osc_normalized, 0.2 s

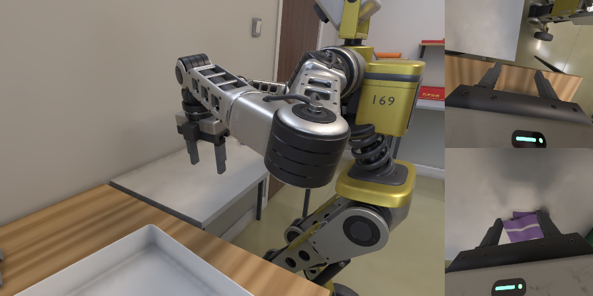R 511 -184 52, 0 0 -100, 38 -92 0, 70. L 223 369 159, 0 -17 -98, -100 1 -1, 70. Base. Camera -150 805 413, 57 -74 -35, -79 -61 1

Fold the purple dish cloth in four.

[0.020, -0.030, 0.020, 0.000, -0.001, -0.018, -0.28, 0.000, 0.000, 0.000, 0.000, 0.000, 0.000, -0.27, 0.000, 0.000, 0.000]
